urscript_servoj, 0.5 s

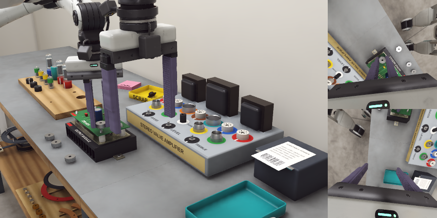R joints 125 29 -117 76 -59 90 -76, 527 -200 1017, 0 0 -100, 90 43 0, 108. L joints 111 17 -105 94 110 -80 159, 441 35 918, 0 0 -100, -100 5 0, 24. Torso joints 291. Camera 467 -850 1288, 14 92 -36, 99 -16 -3
servoj([2.1789, 0.5136, -2.0460, 1.3327, -1.0354, 1.5630, -1.3224]) # right
rq_move(40) # right
servoj([1.9385, 0.2972, -1.8314, 1.6398, 1.9149, -1.4039, 2.7837]) # left
rq_move(208) # left
set_torso([0.291])

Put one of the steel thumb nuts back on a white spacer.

servoj([2.1781, 0.5126, -2.0460, 1.3305, -1.0352, 1.5634, -1.3234]) # right
servoj([1.9137, 0.2976, -1.8285, 1.6479, 1.8872, -1.3985, 2.6915]) # left
rq_move(255) # left
